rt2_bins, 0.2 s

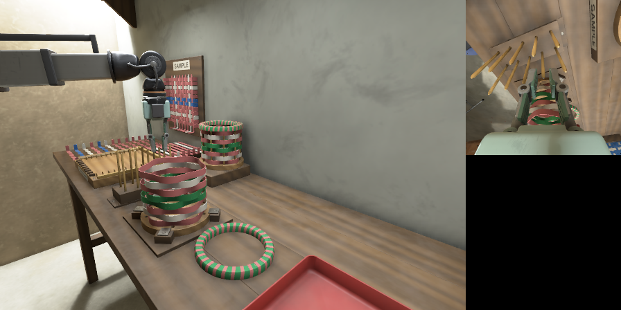R 671 -226 151, 0 0 -100, 95 -31 0, 20. Base. Camera 364 -893 327, 65 71 -28, 74 -67 0

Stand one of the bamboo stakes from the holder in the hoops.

0 128 128 128 128 128 128 255 128 128 128
